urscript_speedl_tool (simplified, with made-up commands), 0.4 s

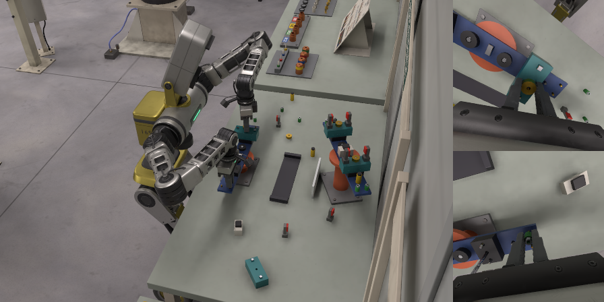R -53 1244 1298, 0 100 0, -30 0 -96, 14. L 17 1203 1577, 0 100 0, -3 0 100, 25. Base. Camera 2206, -3 64 76, 100 5 0

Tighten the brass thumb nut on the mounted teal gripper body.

right: speedl(in_tool([0.000, -0.001, 0.022, 0.00, 0.00, 0.00]), a=5)
right: rq_move(254)
left: speedl(in_tool([0.001, 0.000, 0.001, 0.00, 0.00, 2.23]), a=5)
left: rq_move(255)
set_base([0.000, 0.000, 0.000])
